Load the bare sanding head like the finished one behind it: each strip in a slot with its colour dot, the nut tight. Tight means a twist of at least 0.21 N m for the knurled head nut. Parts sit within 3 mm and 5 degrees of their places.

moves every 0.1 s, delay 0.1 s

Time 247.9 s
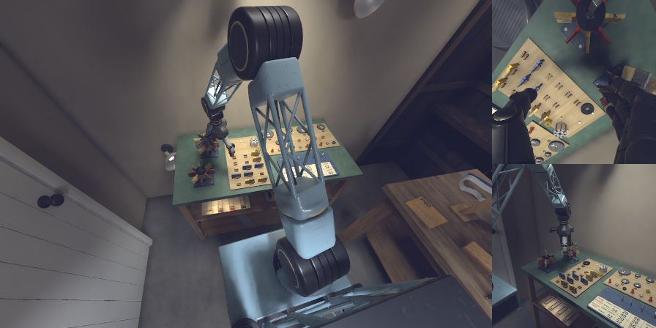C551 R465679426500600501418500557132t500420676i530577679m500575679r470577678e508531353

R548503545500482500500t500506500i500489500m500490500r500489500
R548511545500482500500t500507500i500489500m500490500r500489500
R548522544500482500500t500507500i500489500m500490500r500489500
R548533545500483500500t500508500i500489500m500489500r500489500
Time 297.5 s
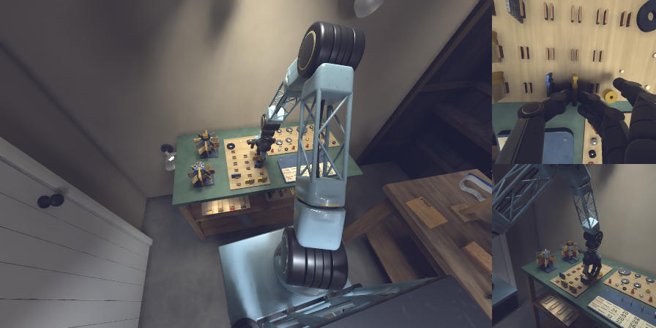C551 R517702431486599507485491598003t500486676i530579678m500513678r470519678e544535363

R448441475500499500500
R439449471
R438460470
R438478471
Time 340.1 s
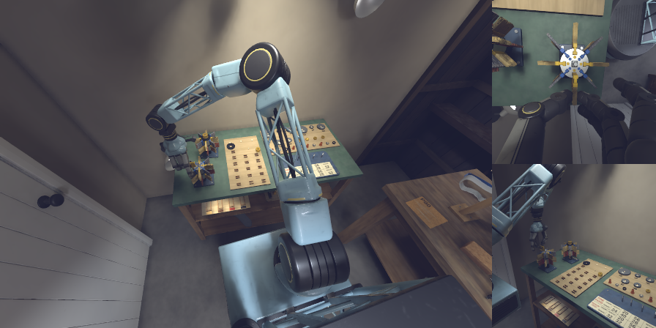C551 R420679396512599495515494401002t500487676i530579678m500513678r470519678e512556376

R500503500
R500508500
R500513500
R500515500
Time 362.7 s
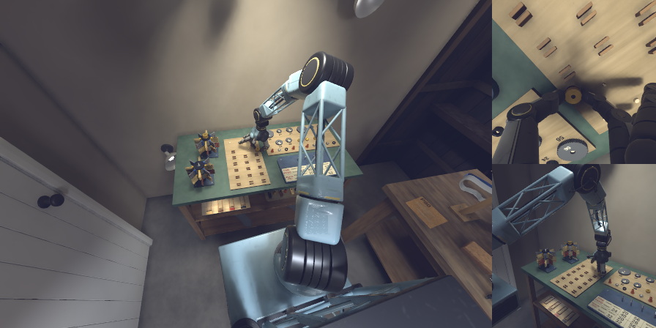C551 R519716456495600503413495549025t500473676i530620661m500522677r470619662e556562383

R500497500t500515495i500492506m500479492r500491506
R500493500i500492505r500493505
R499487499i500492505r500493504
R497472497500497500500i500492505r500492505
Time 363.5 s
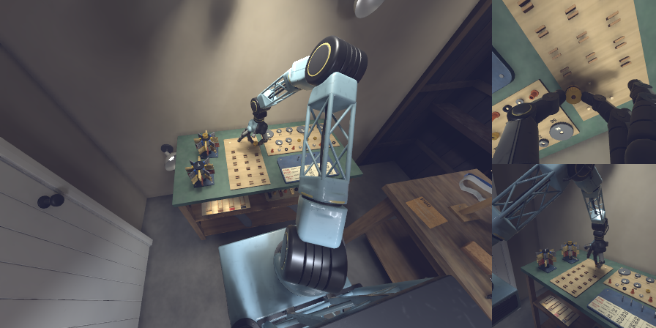C551 R510693450495600502403495524025t500474675i530600674m500522677r470601674e557548373

R451446464499454500500i500496502r500497501
R448458462499451500500i500496502
R446472462499450500500i500497501r500497501
R446486463499451500500r500496501
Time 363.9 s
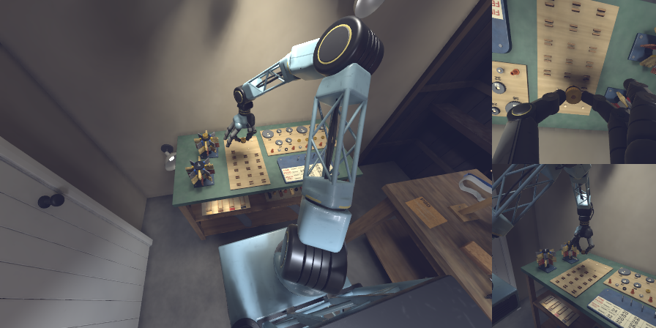C551 R489675435496600498410495457025t500474675i530595676m500522677r470598675e557540366

R447495462499451500500e492509509
R446500462499451500500
R448501462499451500500
R447500462499452501500
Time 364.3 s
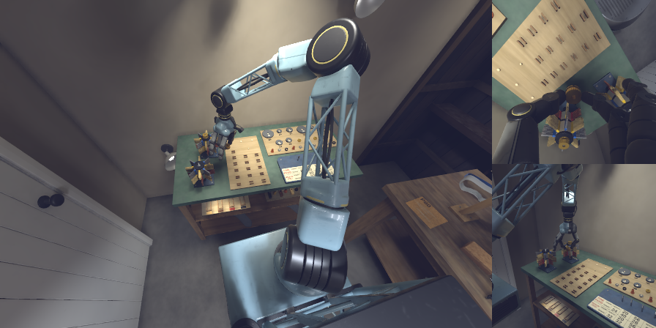C551 R470673421498600496453495412025t500474675i530594676m500522677r470594676e553542369

R447500462499452501500
R448501462499452500500e476519517
R449501463500452500500e474520516
R452500465500456501500e473519514
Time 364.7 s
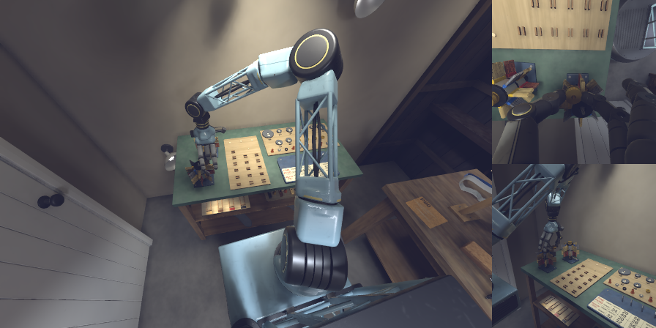C551 R448674405502600494522494403025t500474675i530594676m500522677r470594676e544549375

R458500469499462501500
R472501480499474500500
R485503490500486500500
R495502496500495501500
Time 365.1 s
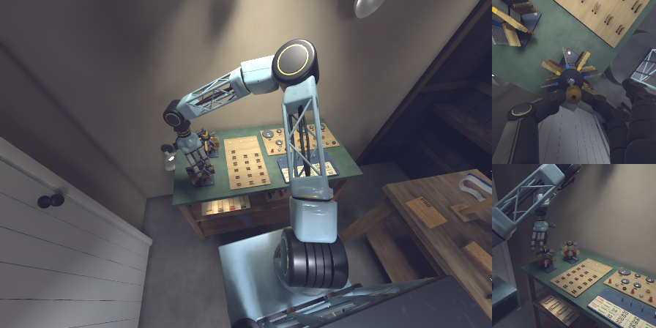C551 R433674395504600495565493424025t500474675i530594676m500522677r470594676e534556380

hold
hold
R500500500500500500500
hold
hold
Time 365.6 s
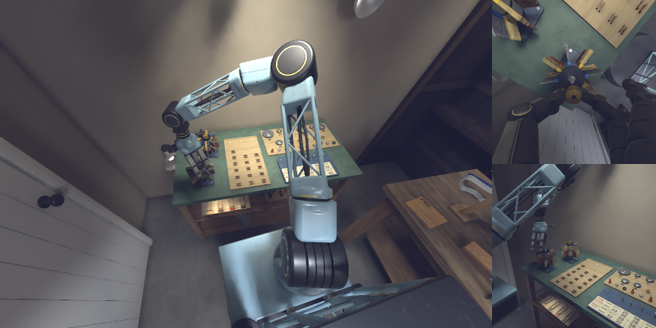C551 R432675394504600495567494426025t500474675i530594676m500522677r470594676e532556380

R502500502
R504500505
R506500507
R507500508
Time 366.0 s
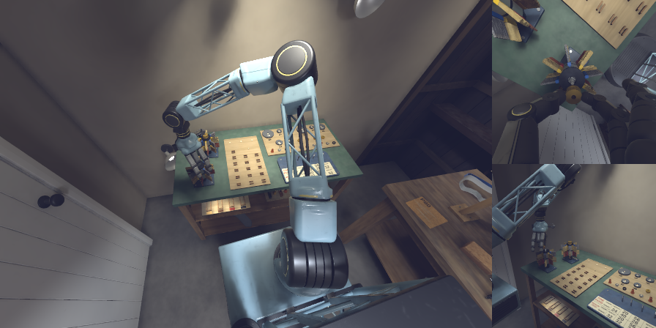C551 R433675395504600495567494426025t500474675i530594676m500522677r470594676e534557380

R506501506
R504502504501500500500
R502502502
R501503501
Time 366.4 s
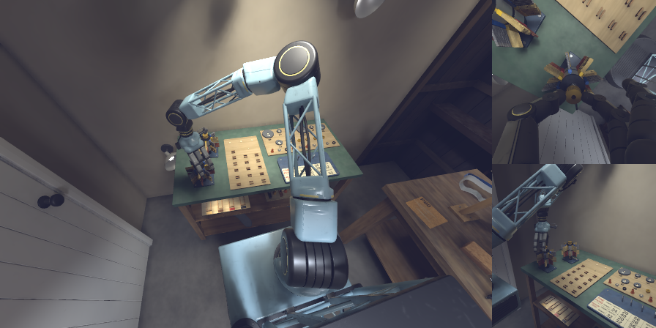C551 R435676397504600496567494426025t500474675i530594676m500522677r470594676e535557380

R500505500
R500506500
R500506500
R500505500
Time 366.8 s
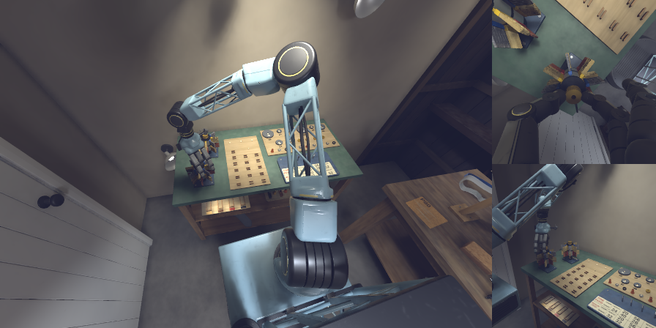C551 R435677398504600496567494426025t500474675i530594676m500522677r470594676e534557381

R500504500
R500502500
hold
hold
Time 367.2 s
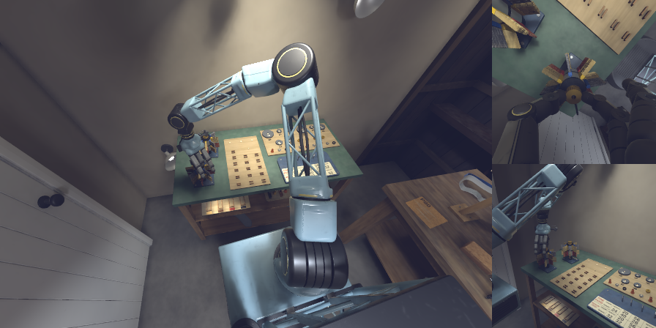C551 R435679398504600496567494426025t500474675i530594676m500522677r470594676e534558381

R500500500500504500500
R500500500500511500500
R500500500500525500500e497494496
R500500501500539500500
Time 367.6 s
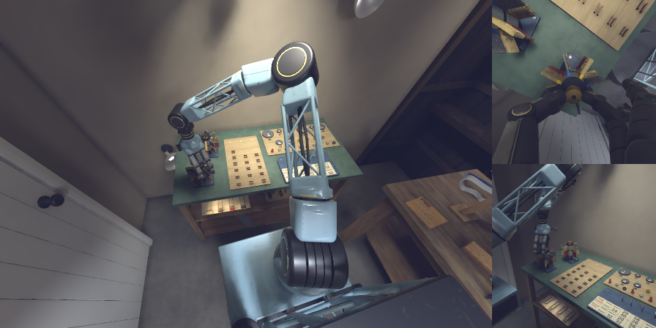C551 R435679398503600495558494419025t500474675i530594676m500522677r470594676e534557381

R500501501500547500500
R500500501500548500500
R500500500500548500500
R500500500500548500500e491483486
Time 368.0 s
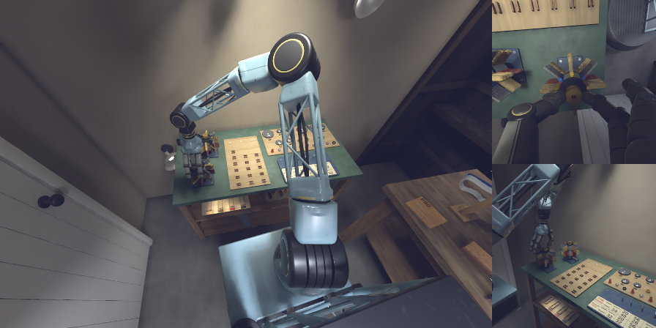C551 R435679398500600494495494400025t500474675i530594676m500523677r470594676e531551376

R500500500500548500500
R500500501500548500500
R500500500500548500500
R500500500500547500500
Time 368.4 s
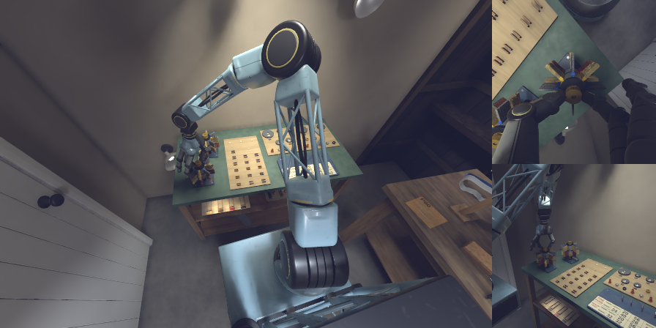C551 R435679398497600496431495428025t500474675i530594676m500522677r470594676e526543370

R500500500500547501500
R500500500500548500500
R501500500500548500500
R500500500500548500500e480487480
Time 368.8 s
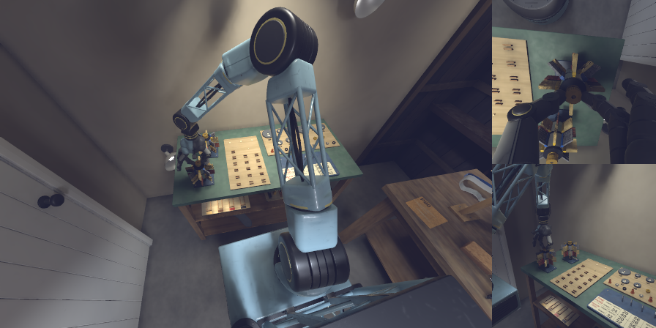C551 R435679398495600500400495498025t500474675i530594676m500522677r470594676e516534359

R500500500500548500500
R501501500500548500500
R501500500500548500500
R501501500500548500500
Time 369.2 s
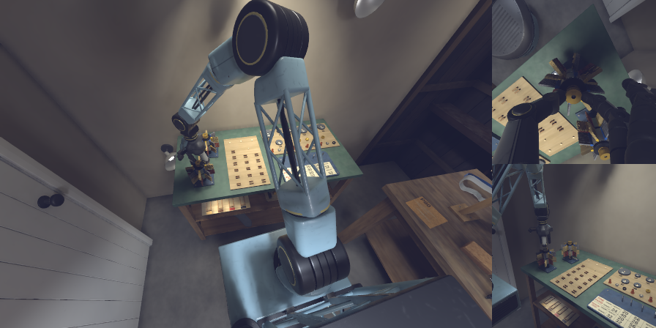C551 R435679398495600503423494563025t500474675i530594676m500522677r470594676e508529350

R500501500500548500500
R500501500501548499500e478496483
R500501500500548499500
R500501500500548500500
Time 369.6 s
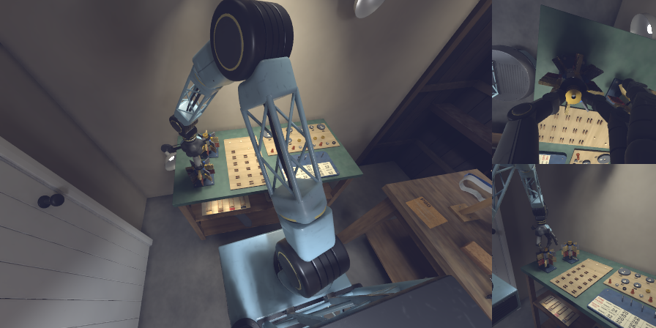C551 R435679398499600505482495598025t500474675i530594676m500522677r470594676e498527343

R500501500500549500500
R500501500501550500500
R500501500500550500500
R500500500500550500500
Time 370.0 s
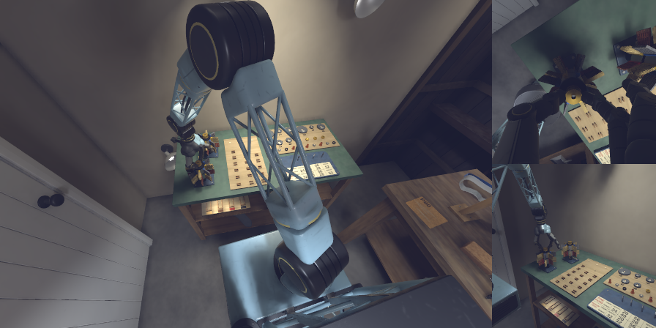C551 R436679398503600505552495585024t500474675i530594676m500522677r470594676e489527336

R500501500500551499500
R500501500500552499500
R500501500500552500500
R500500500500552500500
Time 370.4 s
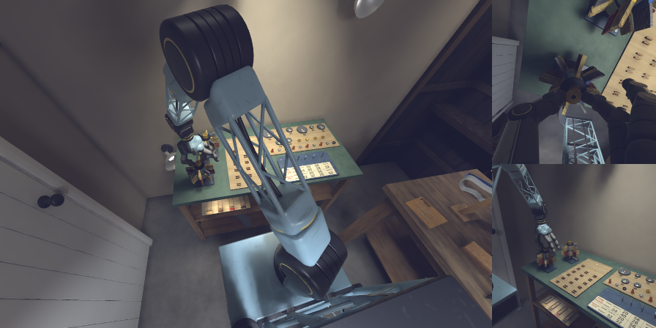C551 R435679398505600501596495526024t500474675i530594676m500522677r470594676e481529331

R500500500500552500500e484505491
R500501500500552499500
R500500500500551499500
R500500500500549500500
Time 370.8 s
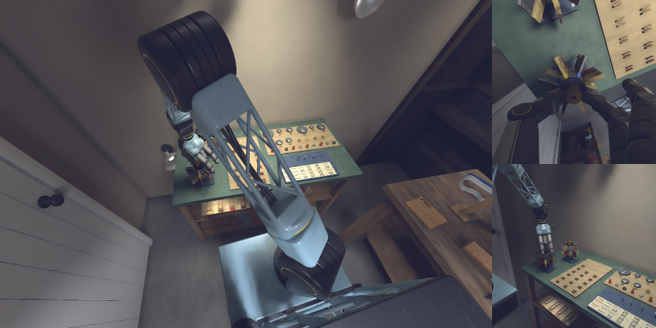C551 R435679398505600497588494452024t500474675i530594676m500522677r470594676e474531327

R500500500500538500500
R500500500500523500500e487505491
R500500500500511500500
R500500500
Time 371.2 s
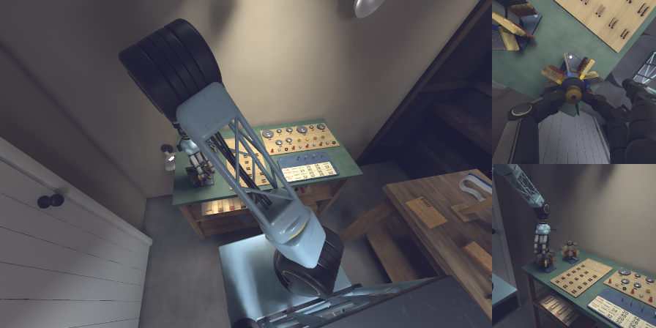C551 R435679398504600495563494422024t500474675i530594676m500522677r470594676e470532324

hold
hold
R500500500500501500500t500510497m500485495e494502496
R500500500500502500500t500503499m500496499e491503493
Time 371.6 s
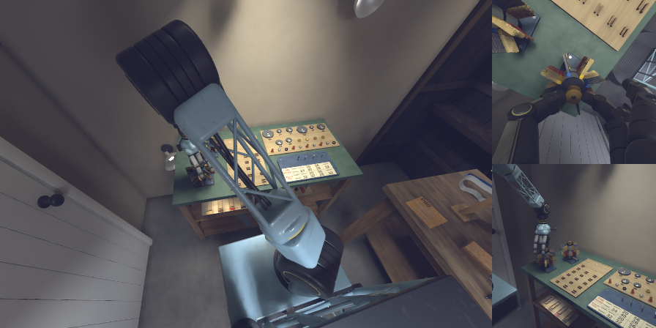C551 R435679398503600495561494421025t500474675i530594676m500522677r470594676e468533322

R500500500500498500500t500499500m500501500e491503493
R500501500500490500500e497502497
R501501500500475500500t500499500
R502500500500461500500t500499500m500500499
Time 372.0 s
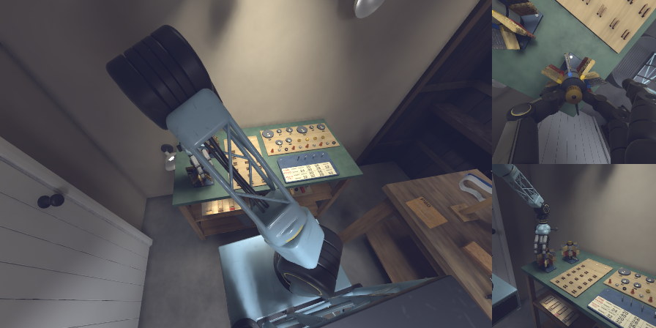C551 R435679398504600496573494432028t500473675i530594676m500524678r470594676e467533321

R502499500501453500500t500496500i500502499m500503500r500502499
R502500500501450500500t500492500i500513494m500508500r500512494
R501500500500448500500t500492500i500517491r500520489
R501500501500448500500i500517490
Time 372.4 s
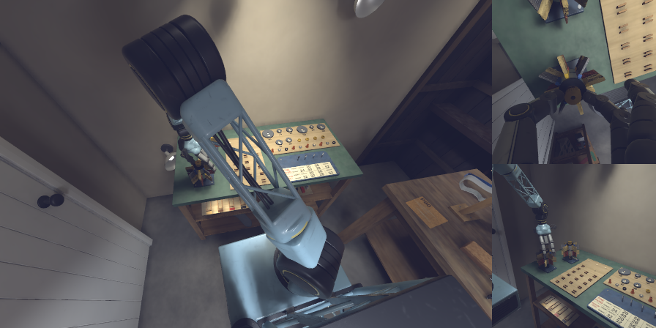C551 R436679398506600500600494498040t500467676i530605671m500530678r470604671e473530325

R501500501500449500500t500499500i500516489r500517488
R500500500500449500500i500514490r500511492
R500500501500448500500i500510492r500509493
R499500501500448500500r500506496
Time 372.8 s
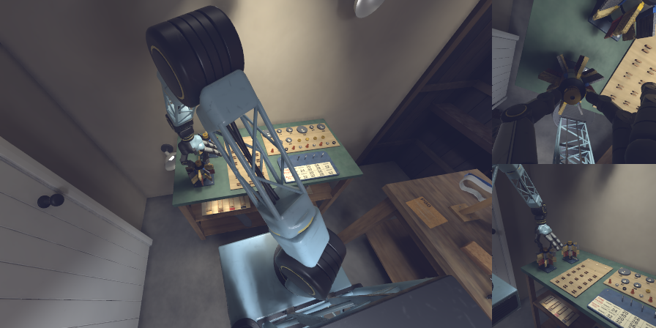C551 R436680398505600504574494567043t500465676i530622660m500532678r470621660e481528330

R500500500499449500500e523496518
R499500500499450500500i500502499
R500500501500451500500
R499499500500451501500
